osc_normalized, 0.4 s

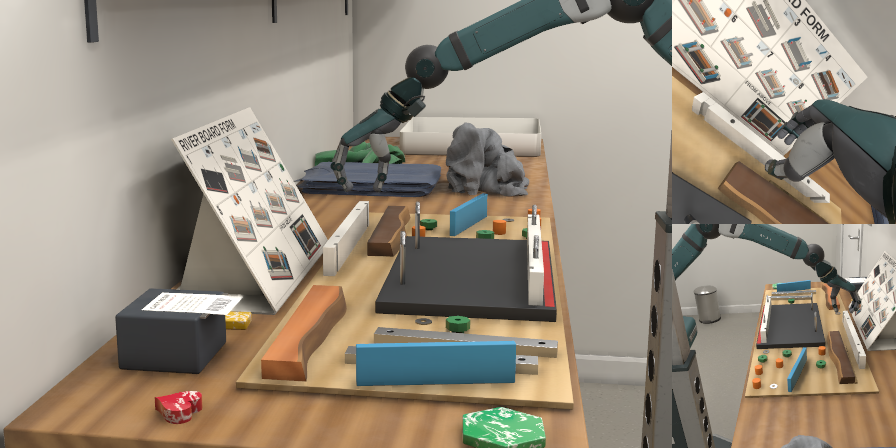R 48 -682 138, 1 1 -100, -5 -100 -1, 38, tips 15 20 124, 21 73 125, 4 73 125. Base. Camera 1733 -483 462, -96 -14 -23, -14 99 -1

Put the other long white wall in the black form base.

[-0.126, -0.162, -0.242, 0.007, 0.027, 0.018, 0.21, 0.000, 0.000, 0.000, 0.000, 0.000, 0.000, 0.000, 0.000, 0.000, 0.000, 0.000, 0.000]
